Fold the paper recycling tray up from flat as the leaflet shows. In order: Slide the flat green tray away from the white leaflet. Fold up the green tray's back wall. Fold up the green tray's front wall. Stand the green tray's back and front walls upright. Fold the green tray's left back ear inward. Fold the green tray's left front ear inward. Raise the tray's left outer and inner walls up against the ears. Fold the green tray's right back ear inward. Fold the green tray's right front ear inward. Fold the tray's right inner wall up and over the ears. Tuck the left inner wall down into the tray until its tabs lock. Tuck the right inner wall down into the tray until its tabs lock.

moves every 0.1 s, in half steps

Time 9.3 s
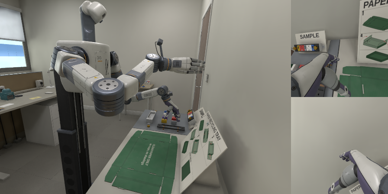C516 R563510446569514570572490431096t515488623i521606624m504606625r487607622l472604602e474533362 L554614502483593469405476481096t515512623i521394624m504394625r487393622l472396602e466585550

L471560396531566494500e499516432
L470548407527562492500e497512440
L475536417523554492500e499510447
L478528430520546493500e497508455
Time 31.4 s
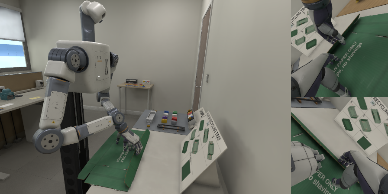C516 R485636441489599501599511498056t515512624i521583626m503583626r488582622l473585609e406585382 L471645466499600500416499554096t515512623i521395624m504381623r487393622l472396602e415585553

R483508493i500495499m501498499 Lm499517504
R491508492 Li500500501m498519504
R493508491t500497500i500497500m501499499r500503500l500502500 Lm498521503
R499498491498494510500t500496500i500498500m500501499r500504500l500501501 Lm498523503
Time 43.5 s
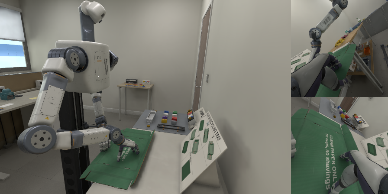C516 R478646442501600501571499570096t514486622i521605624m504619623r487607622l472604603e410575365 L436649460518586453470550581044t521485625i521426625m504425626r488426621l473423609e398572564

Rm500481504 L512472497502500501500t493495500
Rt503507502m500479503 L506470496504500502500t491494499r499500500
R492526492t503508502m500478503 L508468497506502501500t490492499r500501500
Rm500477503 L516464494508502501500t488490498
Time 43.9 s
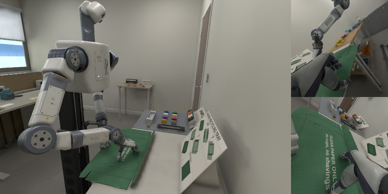C516 R479646442502600501571498570096t514485622i521605624m504613623r487607622l472604603e410575365 L437644460516588455469547582047t521488625i521426625m504425626r487425622l473423609e400572568

Rt504510503i501502499m501478503 L525464493508502501500t487488498
Rt504511503m501479503 L531462489508502501500t487486498
Rt505511503m502480503 L536460487508502501500t487483497e580518526
Rt505512504m503481504 L543464486511502500500t486480497
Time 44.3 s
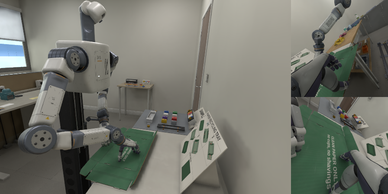C516 R479646442503600500571498570096t513488622i521604625m502607624r487607622l472604603e410575365 L440637459513591461468541585050t520491625i521426625m504425626r488425622l473423609e411573574

Ri501504499m504482504 L550470485511502500500t486477496
Rt508509503 L553478484511504500500t487476496
Rt509507502i500503499 L555484482509504499500t487476495
Rt510505501m504489503 L557496483509504499500t487476495
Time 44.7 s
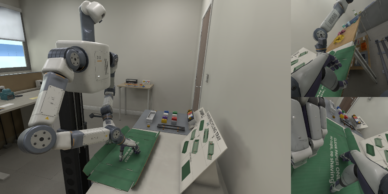C516 R480645442503600500571497570094t512494624i522606624m503599626r487607622l472604603e410575364 L447633457510594468468533589044t517485624i521426625m504426626r488425622l473423609e427577574

Rt510503501i499500500m504492503 L557506483509504499500t487478495
Rt511501501m504493503 L560518482509504499500t487478495
Rt510501500m505495502 L558530481507502499500
Rt509500500m505496502 L550538485505502498500t487482496
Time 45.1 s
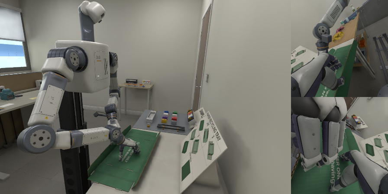C516 R480645442504600501571497570095t515493625i521606624m503599626r487607622l472604603e410575364 L455634456508597475468526591029t511470622i521426625m504426626r488425622l473423609e438581571

Rt508500499m505498502 L529520488501502498500t492493498
Rt506500500m504500502 L513510499t495496499
Rt505500499m503501502 L507506505t496499500
Rt506499499m504502501 L506504507t497501500i501503500
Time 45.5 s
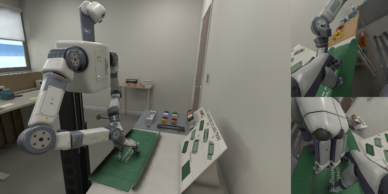C516 R480645442504600501571497570096t518492624i521606624m504600626r487607622l472604603e410575364 L458636454508597476468525591029t509468622i520423625m504426626r488425622l473423609e441581570

Rm504503501 Lt498505501i501504500
Rt506499500m504504501 L508506508t499508501
Rm504505501 L507506509t499510502i501504500
Rm504506501 L506506511t499511502
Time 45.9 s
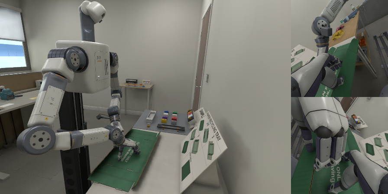C516 R480645442503600501572497570096t520491623i521606624m504601626r487607622l472604603e410575364 L458636455508597475469526591033t512473623i521424625m504426626r488425622l473423609e441581571

Rt503500500m504507501 L506506511t499509502i500504500
Rm504507501 L506506511t499508501
Rt502501500m504508501 L507504509
Rt501501500m504508501 L508504508i500499500
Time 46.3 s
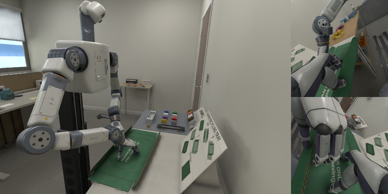C516 R479645442503600501572497569096t520491623i521606624m505604626r487607622l472604603e409575364 L458636457508597476469526591040t516482625i521428625m504426626r488425622l473423609e441580572

Rm503506500 L508504508i500498500
Rt502501500 L508502508
Rm502503500 L509502508
Rm501502501 L509502508t494499499
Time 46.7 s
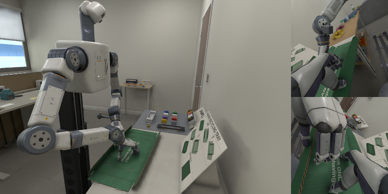C516 R479645442502600500572498570096t518491623i521606624m506609625r487607622l472604603e410575364 L458636458508597476469526591043t517484625i521426625m504426626r488425622l473423609e441579573

Rm501501501 L509502508
L510502507t493498499
Rt501501500m501500501 L510502507t493498499
L510502507t493498499
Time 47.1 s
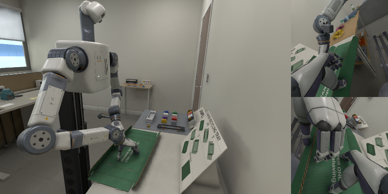C516 R479645442502600500571498570096t518491623i521606624m505609625r487607622l472604603e410575364 L459636459508597476468526591042t517483625i521426625m504426626r488425622l473423609e441579574

Rm500499501 L509500508t492498499
Rt501502500 L509500508t492498499
Rm501498501 L510500507
Rm501498502 L510502507t492497500
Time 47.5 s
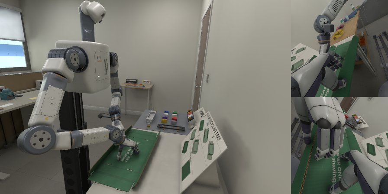C516 R479645442502600501571498570096t517490622i521606624m504609624r487607622l472604603e410575364 L459636460508597476468526591041t517481624i521426625m504426626r488425622l473423609e441578575

Rm501497502 L510502507t491498500
L510502507
Rm501496502 Lt490499499
Rt501502501
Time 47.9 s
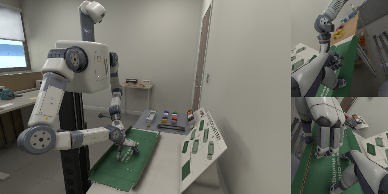C516 R479645442502600501571498570096t517490622i521606624m504609625r487607622l472604603e410575364 L459636461508597476468526591039t516480625i521426625m504426626r488425622l473423609e441578575

Rm501495503
Lt490499499
Rm501495503
Rt500503501m501495502
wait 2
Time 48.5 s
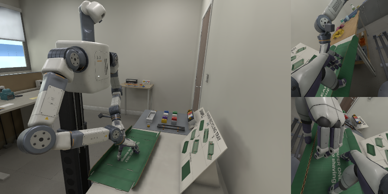C516 R479645442502600501571498570096t517489622i521606624m504608625r487607622l472604603e410575364 L459636461508597476468526591040t515481625i521426625m504426626r488425622l473423609e441578575

Rm501494502
Rt500503500
Lt490499499
Lt490499498
hold
Rm501493502
Lt490498499
Rm501492502
hold
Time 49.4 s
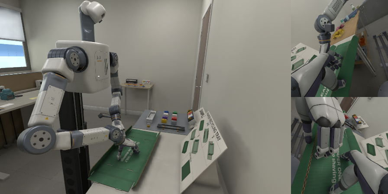C516 R479645442502600501571498570096t517489622i521606624m504608625r487607622l472604603e410575365 L459636461508597476468526591040t514481624i521426625m504426626r488425622l473423609e441578575

Rt499502500m502492503
Rm502491503 Lt491497499
hold
Rt499503501
hold
Rm502490503 Lt492497499
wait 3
Rt498503500 Lt493498500
Rm502490503
hold
hold
Rm502489503 Lt494498499
hold
hold
Rt498503501 Lt494498499
Rm502488503
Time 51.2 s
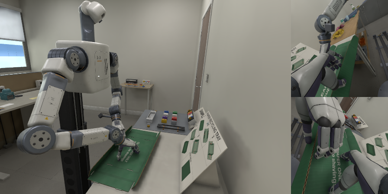C516 R479645442503600501572497570096t517489622i521606624m504607625r487607622l472604603e410575365 L459636461508597476468526591040t515481625i521426625m504426626r488425622l473423609e441578575

Rt497503501 Lt495498499
Rm502489502
Rm502489502
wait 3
Rt497504500
hold
hold
Rt496504501
Rm502488503
L502500501499504497500t498498500i500501500m500501500r500502500l500503500
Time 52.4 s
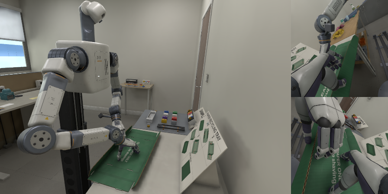C516 R479645443503600501572497570096t516488622i521606624m504607625r487607622l472604603e410575365 L459636461508597476468526591040t515481624i521426625m504426626r488425622l473423609e441578575

R491534490 L488492502497510497500t499493499i499504499m500503499
R491538490m503488503 L479486504496514498500t500485498i499508499m500505499r500504500l500504500
L485482504496510500500t501474493i499513497m500507498r500506500l500505500
Rt496505500 L499482502496506500500t501477493
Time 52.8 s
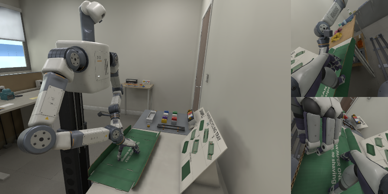C516 R479645443503600501572497569096t516488622i521606624m504606625r487607622l472604603e410575365 L456634462507596473475528593018t518466622i520436624m504432624r488431622l472429609e443576578

Rt495505500 L517488496494502498500t500483494i500507498m500504499
L531496494494500498500t497495499i500505499m500504500r500504500l500505500
L536502492494500498500t496503502i501499501m500501501r500499500l500499500
L534504491t496505502i501497501m500499501
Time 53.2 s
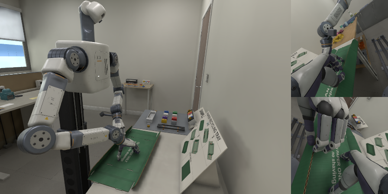C516 R479645443503600501572497569096t516488622i521606624m504607625r487607622l472604603e409575365 L460633461508595469476532592011t520463621i521439623m504435624r488433622l472431609e445575578

L532510492496500498500t495512503i501493502m500497501l500498500
L528514495496500498500t493514503i500494502m500497501l500499500
Rt494505501 L528516497t492515503i500496501
L523516497t491513502
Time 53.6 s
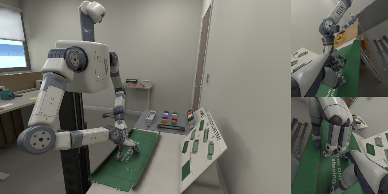C516 R479645443503600502572497569096t516488622i521606624m504606625r487607622l472604603e409575365 L464635460509594467476534591026t519473624i521432625m504432625r488431622l472429609e448576577

L518514499t491510501
L513512499t490509501
L513512501
Lt489508500
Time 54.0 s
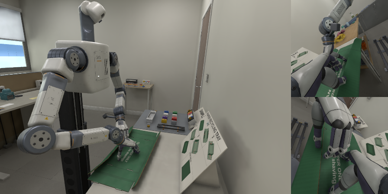C516 R479645443503600501572497569096t516488622i521606624m504606625r487607622l472604603e409575365 L465635459509594467476534591028t519475625i521432625m504432625r488431622l472429609e449576576

Rt494505500 Lt488507500
Lt487507500
hold
Lt486507500
R495528491 L511514505
R496516494t494507501i500498501m502485503r501497500l500499500 L508516506t486507500
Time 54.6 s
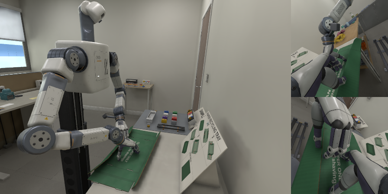C516 R479645443503600501572497569096t515489622i521606624m504607625r487607622l472604603e409575365 L465635459508594467475534591028t517475624i521432625m504432625r488431622l472429609e449576576

R502498494 L508516506t486507500
R504476495t497507502i500496501m502481502r500495500l500498501 Lt486508500
R511456496495508511500t503501503m501484501
R518440499494524513500t505500501i500495500m499499498r500496500l499499500 L503506499t499503500
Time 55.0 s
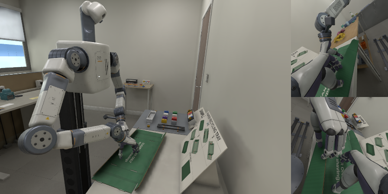C516 R480641442498600499573502568085t510496624i521602625m506589628r487602622l473599605e411575364 L466636460509594467476534591034t504480624i521433625m504431625r488431622l472429609e448577576

R528440501494532515500m498508498 Lt508497500
R541444500494534515500i500497500m498506498l499499501 Lt510495500
R555454500496534515500t501500500r500496500e549522534 Lt508495500
R561464500496534515500t501506502i500496501m500496500r500494500l500499501 Li499498501
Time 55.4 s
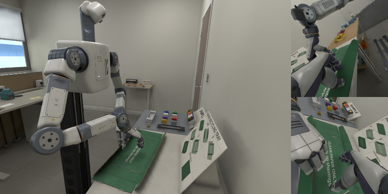C516 R487629442488599497586512549086t514496624i521598625m504595625r488599622l472596606e417579370 L466636460509594467476535591029t513476625i521433625m504431625r488431622l472429609e448576576

R565474502494534515500t501503501i500498500m500499500l500498501
R566480502494534515500t501515501i500493501m500497500r500495500l500496502
R565488502494534513500t500500499i500497500m500497500
R563494501494534513500t500502499i500497500m500495500r500496500l500496501 Li500497500
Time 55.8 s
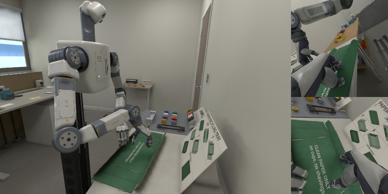C516 R500624442476597498594523526071t515506626i521592626m504591625r488592622l472593608e429583380 L466637460509594467476535591028t515475625i521433626m504431625r488431622l472429609e448576576

R561504500494534515500i500499499m500496500r500496500l500497501 Lm501501500
R559510499494534515500t500502499i500498499m500495500r500496500l500496501
R555520500494534513500t500503500i500497500r500496500
R546528500494532513500t500504500i500495500
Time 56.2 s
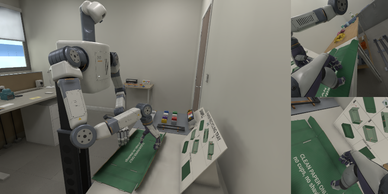C516 R511626442466594501594534501068t515505624i521589625m504586625r488587622l472588609e440585391 L466637460509594467476534591028t515475625i521432625m504431625r488431622l472429609e448576576

R529524499496522509500t500505500i500496500m500499500l500499500
Rt500513499i500493500m500496499 Lm500502500
Rt500502500i500498500m500499500 Li499497501
Rt500498500
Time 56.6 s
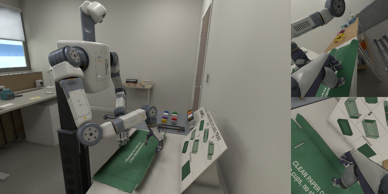C516 R515629442462593503592538491055t515514624i521583625m504583625r488586622l473587609e443585395 L466637460509594467476535591028t515475625i521432625m504431625r488431622l472429609e448576576

hold
Rm500501500 Li500496501
hold
R498500499
R497500501
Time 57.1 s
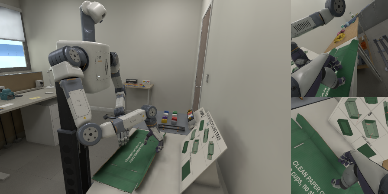C516 R515629443463593503592537492060t515509624i521584625m504584625r488586622l472587609e443585394 L466637460509594467476535591028t515475625i521432626m504431625r488431622l472429609e448576576

hold
hold
Lm501502500
R509502495500502500500t500502500i500499500r500497500l500497500 Li500495501
R525504487500504500500t500508500i500496500m500498500 Li500495500
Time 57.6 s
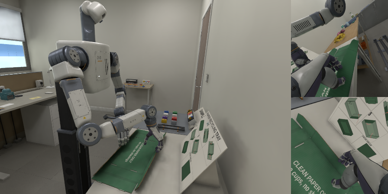C516 R515629442463593503592537491060t515509624i521584625m504585625r488585622l473586609e443585395 L466637460509594467476535591028t515475625i521432626m504431626r488431622l472429609e448576576

R536512483500506500500t500505500i500495500m500495500r500495500l500496500 Lm500503499
R526530490500508500500m500495500
R506540501500508500500t500508499i500495500r500494500l500495500
R483528508501510498500t500501500i500498500m500498500r500497500l500498500
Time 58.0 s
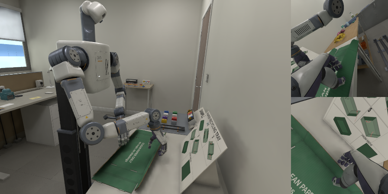C516 R520634441462593505592538487048t515516624i521578625m504580625r488580622l473581609e445585396 L466637460509594467476535591028t515475625i521432625m504432625r488431622l472429609e448576576

R471508512500508496500t500504500i500495500m500495500r500495500l500496500
R468494513498504490500m500495500l500496500 Li499496501
R468490513497502486500t500504500i501500500m500495500r500495500l500496500 L498502499500504500500
R467494512498500484500t500505499i500497499m500499499r500495500l500495500e463508484 L502500496500514500500
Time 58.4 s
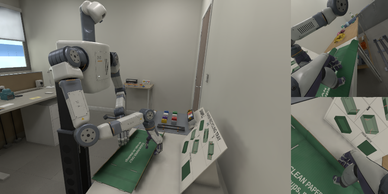C516 R514634443469595506593532482041t515520624i521577626m504575625r488574622l473576609e438587396 L466637459509594466477535591029t515475625i521432625m504432625r488431622l472429609e449576576

R466498514498500484500t501514497i500491499m500498499l500497500 L506496496502518501500i500496501
R467504512497500486500t502522494i500485497m500495498 L511492496m501502500
R467506512497500488500t502521494i500485497m500494499 L512492497
R465510511497500488500t499489503i500498500m500499501r500502500l500501500 L513494495m500499501
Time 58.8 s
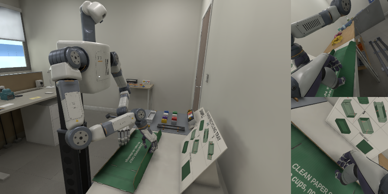C516 R508634445479598504596521482015t517540619i521570624m504571624r488571622l473573609e431588394 L467635459506594466484534593029t516476625i521429626m505434625r488431622l472429609e459574576

R468512513498500488500 L515496496500500500500i500501500m499498500
R474516510499500491500i500501501 L516500494i500503499m499498500
R482516507499498493500 L515504496t494496499
R485516504500498496500 L513506495t493496499i500502500
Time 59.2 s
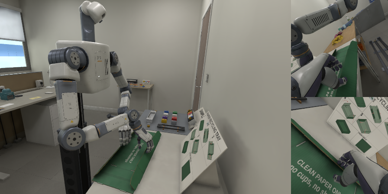C516 R503636447488599502597513482036t515523624i521574626m504574625r488573622l473574609e424589393 L469635458505594467484534593032t520478625i521431625m504432625r488431622l472429609e461574575

R489512504 Lt492495498
R489510504i500497500m500498500 L503502497t491494498
R489508506499498502500i500496500m500497500 L498502499
R486508507499496502500m500496500 L494502499499498497500t491493499
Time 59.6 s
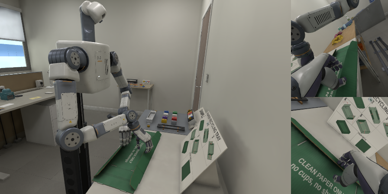C516 R502636447490599502598510482038t515522625i521575626m504575626r488573622l473574609e422589393 L470635457505594467484534593031t518477624i521431626m504432625r488431622l472429609e461575575

R482508507501494503500i500494499m500495499 L491500501499496497500t492493499
R476508509i500493499m501493499 L485500500500494500500
R473508512500494504500i500492499m501492499 L481500498500494500500t494494499
R470508513500492504500i500491499 L478502499498494499500
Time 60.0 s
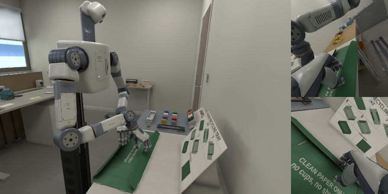C516 R499636449490600501598510485038t515522625i521575626m504575626r488573622l473574609e420589392 L466635458506594467480533592028t515474624i521431626m504432625r488431622l472429609e455576575

R470508513500490504500i500491498m501492498 L478502499499494497500
R468508513500492504500m501491498 L478502501499494497500t494496499
R468508513500492504500 L478500501501494498500t494497499
R469508511500492504500i501492498m501492498 L480502502501494498500t494498499
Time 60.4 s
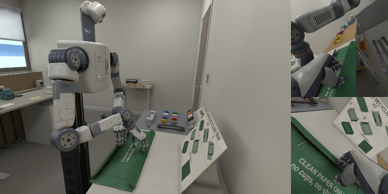C516 R494636451490600501599510490036t515522625i521572625m504573626r488573622l473574609e418589391 L461635458508594467476534591026t515473624i521431626m504432625r488431622l472429609e445578575

R472510510500492504500 L485502500499494497500e468502499
R477510508 L487502501498494499500t495499499
R480508507500496504500m500493498 L491502501
R482508505500496504500 L494502499501498498500t495500499
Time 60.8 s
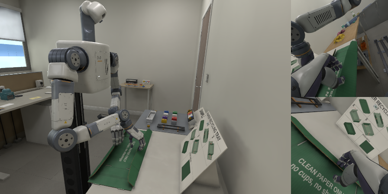C516 R491636452490599500599510494034t515522625i522571625m505571625r488573622l473574609e416589391 L457635458509594467472534590027t514473624i521431626m504432625r488431622l472429609e439578575

R487508505 L498502499501498498500
Ri499495500 L500502500t495500499
R490508502m499495499 Lt495500500
Rm499496499
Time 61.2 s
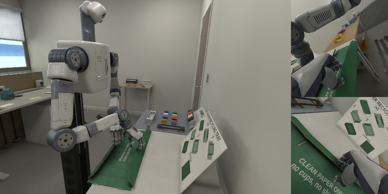C516 R490636453490599501599510495034t515522625i521571625m504570625r488573622l473574609e415589390 L456635458510594468471534590027t514474624i521431626m504432625r488431622l472429609e437578575

hold
R494510499i500496499m500496499 L504502502t496501500
Rm500497499 L506502502501502498500
R494510498500504504500 L507502505501504498500
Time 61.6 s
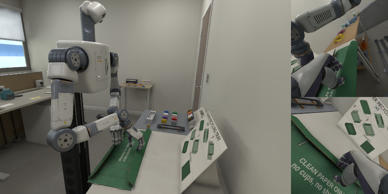C516 R490636453490599501599510495034t515522625i520571625m503570625r488573622l473574609e415589390 L456635458510594468472534590027t515473624i521431626m504432625r488431622l472429609e437578575

R497510497e503500499 L507502505500506500500
R500508496498504504500t500497500i501499500m501500500r500502500l500503500e505500498 L506502507500506500500t495505500i500498499m500497500r500497500l500497500
R512498492499500508500i501500500m501501500 L498496504501502498500t495506501i500498500
R527488488500498511500t500495500i500504500m501505500r500505500l500505500 L488490503501496498500t495510501i500495500m500495500r500495500l500495500
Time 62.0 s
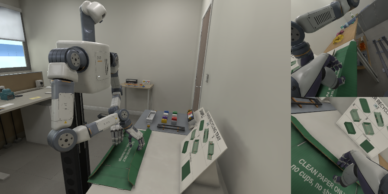C516 R490636453489599501599511493035t515520625i521571625m504570624r488574622l473576609e417589390 L457635459509594467475534591028t515473624i521431625m504430625r488430622l472428609e440577576

R539486486501496513500i500505500m500506500 L475488502t495510500
R545490487501498513500t500496500i500506500m500507501r500504499l500504500 L465490505t496511500i500495500m500495500r500495500l500495500
R547500487500500511500t500496500i500506500m499506501r500504500l500503500 L461496505t497509500
R546504489501500509500t500495500i500507500m500505501r500504500l500504500 L459498504t499509500i500495500m500495500r500495499l500495500
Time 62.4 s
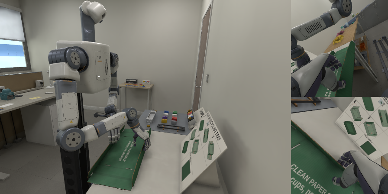C516 R499634450480598501598520494048t515515625i521578625m504578625r488579622l473581609e425589391 L450633459510594468473534590047t512486624i521425625m504424625r488424622l472422609e433576577

R542486490t500496500i500506500m500504500r500504500l500504500 L465482505t500507499
R534462491501498503500t500495500m500505500r500504500l500505500 L477462503t503501500i500497500m500497500r500497500l500497500
R518450493499490506500t500496500i500503500m500504500r500504500l500503500 L498444506507494503500t503496500
R499452497501482513500t500495500i500504500m500505500r500505500l500504500 L517434507517490507500t503496500i500499500r500499500
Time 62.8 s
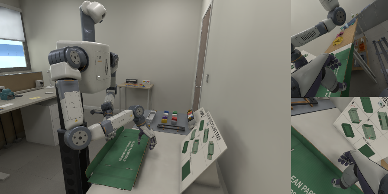C516 R505628448476597501597524497060t515510625i521584625m504584626r488584622l472587609e433587392 L446626460510595469471532590054t513490624i521421625m504420625r487420622l472418609e428575579

R483460495501478518500t500496500m500504500r500504500l501501500 L539436510523488508500t502497500i500499500
R471470492501478518500t500495500i500505500m500505500r500505500l500505499e515486476 L558448512521488507500t501499500i500499500m500499500r500499500l500499500
R459480489500476515500t500496500m500504500r500504500 L572458516520488509500i500499500
R453490488499476513500t500494500i499505500m500505500r500505500l500505498 L579468519518490508500t500501500i500499500m500499500r500499500l500499500
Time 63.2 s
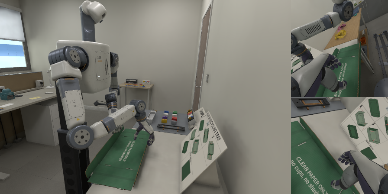C516 R499621446465594497593535513070t515504625i522590625m504590626r488590622l473591608e436585387 L456615464506599484462517591052t515487624i521420625m504420625r487419622l472417609e436577576

R451502488501476509500i499504500m500504500r500504500l500504498 L581474520517492507500i500499500r500499500
R452510490499476506500t500494500i500506500m500506500r500506500l499506498 L585480521515492506500i500499500m500499500r500499500l500499500
R452518490501476503500i500504500l499505498 L586484522515494506500i500499500r500499500
R456524490500478500500t500495500i500505500m500505500r500505500l499507497 L586490524513496506500t500501500i500499500m500498500r500499500l500499500
